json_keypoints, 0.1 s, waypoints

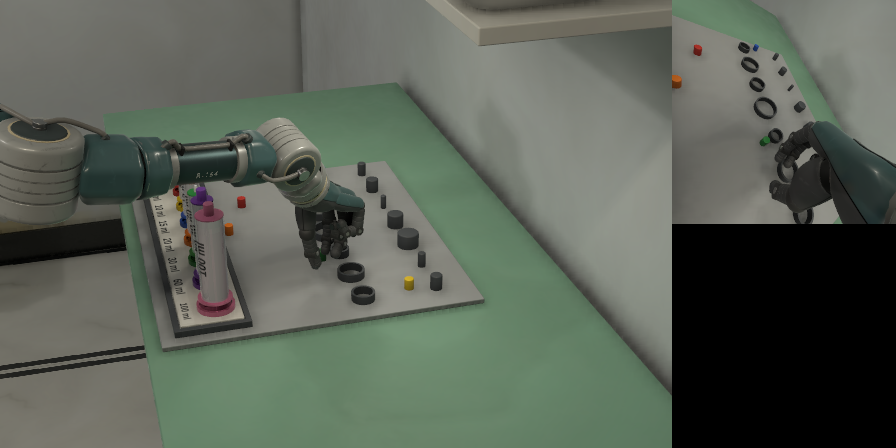R 616 -140 50, 0 1 -100, 56 83 0, 23, tips 15 28 124, 24 66 125, 6 66 126, -10 40 66, -21 39 59. Camera 590 -1510 805, 3 89 -46, 100 -4 -2
{"arm": {"points": [615.6, -141.0, 170.2, 603.3, -158.1, 50.1, 627.7, -122.4, 50.3], "thumb": [14.7, 27.8, 124.4], "index": [23.8, 65.8, 125.4], "middle": [6.4, 66.2, 125.5], "ring": [-9.6, 40.4, 65.6], "little": [-21.4, 39.1, 59.3]}}

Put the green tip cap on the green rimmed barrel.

{"arm": {"points": [613.8, -124.3, 170.3, 604.6, -141.6, 50.1, 624.5, -104.6, 50.6], "thumb": [14.6, 28.0, 124.4], "index": [23.7, 65.9, 125.4], "middle": [6.4, 66.4, 125.6], "ring": [-9.7, 39.5, 64.7], "little": [-21.3, 39.2, 59.4]}}
